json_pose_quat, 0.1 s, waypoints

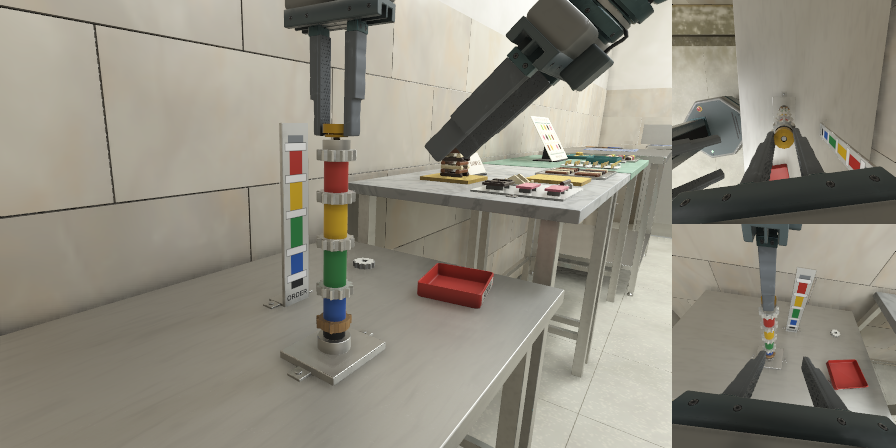R 505 105 299, 70 -12 -71, -18 -98 0, 66. L 649 131 320, 0 0 -100, 100 -3 0, 33. Base. Camera 385 588 318, 49 -84 -23, -86 -50 1
{"right": {"position": [0.505, 0.105, 0.299], "rotation": [0.033, 0.920, -0.083, 0.382], "gripper": 0.066}, "left": {"position": [0.649, 0.131, 0.320], "rotation": [0.000, -0.718, -0.696, 0.000], "gripper": 0.033}, "base": [0.000, 0.000, 0.000]}

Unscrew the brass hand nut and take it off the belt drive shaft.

{"right": {"position": [0.505, 0.105, 0.300]}, "left": {"position": [0.648, 0.130, 0.319], "rotation": [0.001, -0.250, -0.968, -0.001], "gripper": 0.023}, "base": [0.001, 0.000, 0.000]}
